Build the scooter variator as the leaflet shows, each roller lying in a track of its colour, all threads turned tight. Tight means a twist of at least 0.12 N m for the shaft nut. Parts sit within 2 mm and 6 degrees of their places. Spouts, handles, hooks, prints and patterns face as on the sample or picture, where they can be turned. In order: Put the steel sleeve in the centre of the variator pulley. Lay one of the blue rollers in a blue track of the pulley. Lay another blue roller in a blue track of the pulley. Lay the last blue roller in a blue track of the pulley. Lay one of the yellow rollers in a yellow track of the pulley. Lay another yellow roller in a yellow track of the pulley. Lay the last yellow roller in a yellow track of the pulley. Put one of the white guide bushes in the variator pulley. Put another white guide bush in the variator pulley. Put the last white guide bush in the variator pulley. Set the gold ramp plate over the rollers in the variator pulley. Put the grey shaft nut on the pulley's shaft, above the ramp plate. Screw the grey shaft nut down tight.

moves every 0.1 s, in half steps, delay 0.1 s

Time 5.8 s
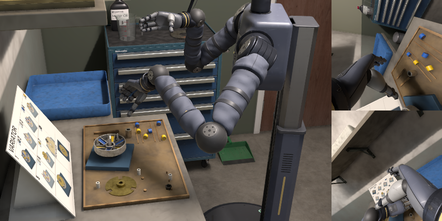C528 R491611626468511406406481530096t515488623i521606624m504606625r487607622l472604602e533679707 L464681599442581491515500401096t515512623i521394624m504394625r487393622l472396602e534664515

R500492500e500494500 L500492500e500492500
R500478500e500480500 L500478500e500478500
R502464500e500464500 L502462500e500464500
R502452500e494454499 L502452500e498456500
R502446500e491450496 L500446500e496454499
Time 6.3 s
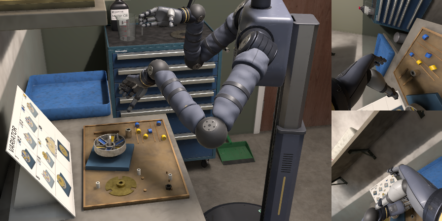C528 R491605626468511406406481530096t515488623i521606624m504606625r487607622l472604602e533675706 L464675599442581491515500401096t515512623i521394624m504394625r487393622l472396602e534659515

R500452500e495454497 L500452500e498456500
R498460500e500460500 L500460500e500460500
R500460502e502462500 L500462500e500462500
R500462502e502462502 L500462500e502460500
R502462500e502460502 L500460500e500460500
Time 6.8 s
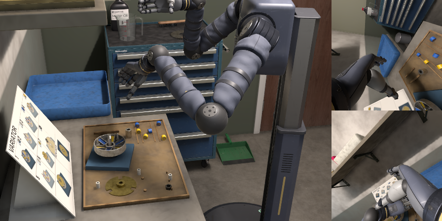C528 R491592626468511406406481530096t515488623i521606624m504606625r487607622l472604602e532662706 L464662599442581491515500401096t515512623i521394624m504394625r487393622l472396602e533647515

R500464500e504464501 L500464500e502462500
R500474500e511472504 L500474500e506466499
R500490500
hold
hold
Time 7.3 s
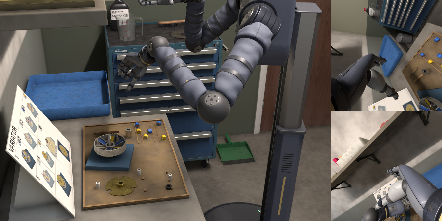C528 R491586626468511406406481530096t515488623i521606624m504606625r487607622l472604602e534654707 L465656599442581491515500401096t515512623i521394624m504394625r487393622l472396602e534638515

hold
hold
hold
Li499500500m500508500r500503501
Li497500500m500530494r500525500l501510505
Li495500500m501553474r501555484l504540505
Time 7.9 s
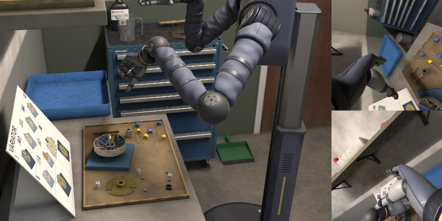C528 R491586626468511406406481530096t515488623i521606624m504606625r487607622l472604602e533654707 L464656599442581491515500401096t515512623i521394624m504396625r487394622l472396602e534639515

Li495500500m502550454r502558458l507562483
Lm502528458r502536448l506550456
Lr501511463l503522457
Ll500502475
Ll500500494
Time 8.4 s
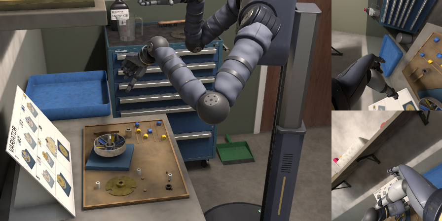C528 R491586626468511406406481530096t515488623i521606624m504606625r487607622l472604602e533654707 L464656599442581491515500401072t515512623i515395624m506456576r490460571l479462569e534639515

Lm500500499l501500498
Lt500498501i500506502l501499498
L500504500t500489502i500516502
L500508500t500488501i500516501
L502524500500496502500t500487501i500511500l500500499
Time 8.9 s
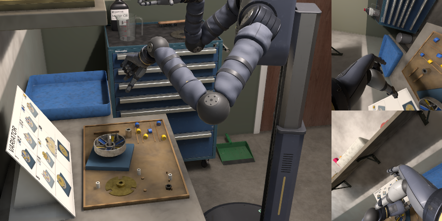C528 R491586626468511406406481530096t515488623i521606624m504606625r487607622l472604602e533654707 L464657599442581491515500401060t515507624i515407626m506456574r490460567l479461560e534639515

L502540502499492504500t500492500i500510499
L501560504499488506500i500511500
L502578502498482508500t500497498i500511500
L502588502498478510500t500491499i500505500
L501590504498476510500t500489500i500503500
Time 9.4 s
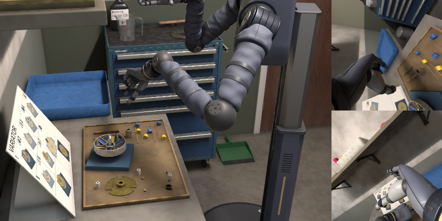C528 R491586626468511406406481530096t515488623i521606624m504606625r487607622l472604602e533654707 L464672599440578484526500403039t515494624i515424625m506456574r490460567l479461560e539646517

L501582504496480509500t500488500
L502570502496486507500t500494500i501510499m500500499r500500499
L500552500499492504500t500501500i500501500m500501500
L500536500500496502500t500497500i500503500
L500522500t500498500i500496500m500500501
